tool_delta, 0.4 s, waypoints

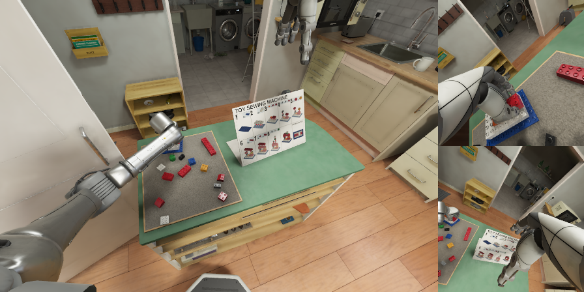R 168 146 441, 0 100 0, -11 0 99, 104, tips 9 -10 133, 25 112 135, 6 113 135, -11 113 131. L -233 670 656, 0 100 0, 12 0 -99, 25, tips 15 -30 134, 25 -71 135, 6 -71 135, -12 -47 60. Base. Camera 736, 0 74 67, 100 0 0

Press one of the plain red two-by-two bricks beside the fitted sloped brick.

R500500500m500500500 L496500504501501501486t502464485i497521493m500519492r500500500 B500499500
